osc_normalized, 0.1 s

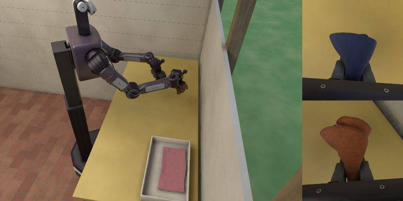R 671 -196 139, 35 17 -92, 44 -90 -1, 19. L 585 -25 139, 35 17 -92, 44 -90 0, 22. Base. Camera -108 -1359 1280, 31 67 -68, 92 -39 3

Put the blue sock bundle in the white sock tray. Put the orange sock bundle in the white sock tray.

[0.000, 0.000, 0.000, 0.000, 0.000, 0.000, 0.81, 0.001, 0.003, 0.000, 0.000, 0.000, 0.000, 0.76, 0.002, -0.009, -0.036]
